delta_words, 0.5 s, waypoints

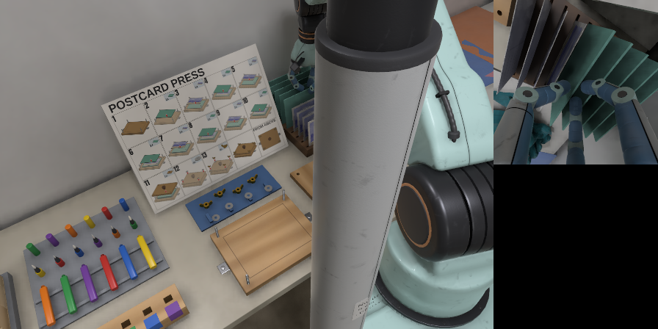R 120 648 861, 0 100 0, -51 0 86, 17, tips 0 -16 147, 14 8 146, -14 8 146. Base. Camera 1559, -6 75 66, 100 8 0

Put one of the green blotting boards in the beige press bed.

R right 1 down 15 near 3 tipaway 0 open 1t500500500i500500500m499500500
